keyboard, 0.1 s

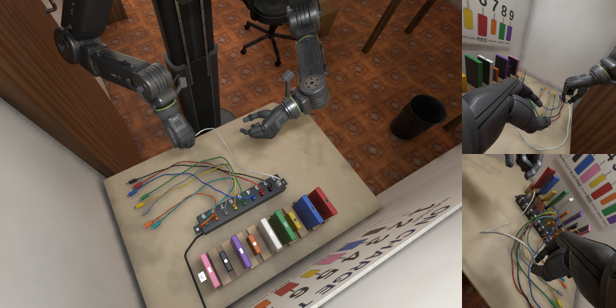R -126 637 337, -12 99 0, 66 8 -75, 0, tips 12 33 104, 13 52 106, 5 38 53, -8 36 47, -18 35 43. L 44 586 364, -84 51 20, 26 5 96, 12, tips 13 -22 105, 12 -56 105, 5 -36 62, -8 -34 56, -18 -33 50. Base. Camera 759, 1 90 43, 100 -1 0

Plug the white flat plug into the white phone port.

R> d11 r5 w5 i2 q2 l3 L> x1
